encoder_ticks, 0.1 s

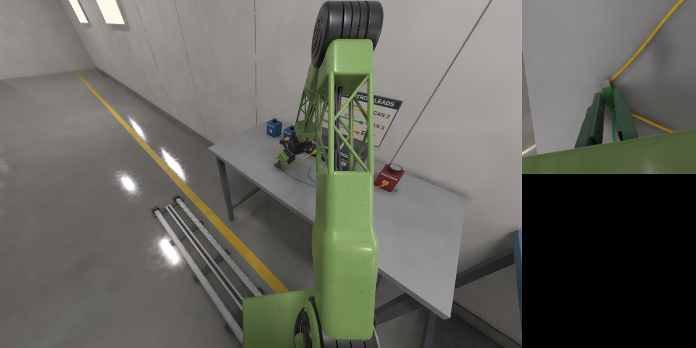R joints 8 37 119 77 25 -117, 811 -9 10, 32 37 -87, 63 -77 -10, 17. Torso joints 575. Base. Head -7 41. Camera 23 184 654, 75 -9 -66, -12 -99 0
2143,2474,3406,2919,2335,712,17,575,0,0,2048,1969,2518

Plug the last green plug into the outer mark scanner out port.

2127,2467,3426,3028,2272,595,14,575,0,0,2048,1969,2518
